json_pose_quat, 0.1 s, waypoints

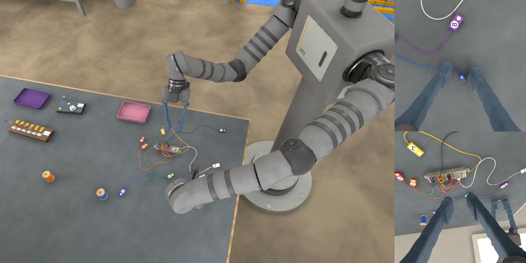R 646 2 122, 28 48 -83, -86 51 1, 24. L 638 268 24, -25 -26 -93, -72 69 0, 30. Camera 730 610 1016, -16 -52 -84, -95 31 -2
{"right": {"position": [0.646, 0.002, 0.122], "rotation": [0.253, -0.471, 0.832, 0.147], "gripper": 0.024}, "left": {"position": [0.638, 0.268, 0.024], "rotation": [0.166, 0.384, -0.905, 0.071], "gripper": 0.030}}

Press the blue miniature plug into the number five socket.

{"right": {"position": [0.644, 0.006, 0.121], "rotation": [0.237, -0.302, 0.896, 0.223], "gripper": 0.036}, "left": {"position": [0.648, 0.280, 0.068], "rotation": [0.102, 0.513, -0.852, 0.018]}}
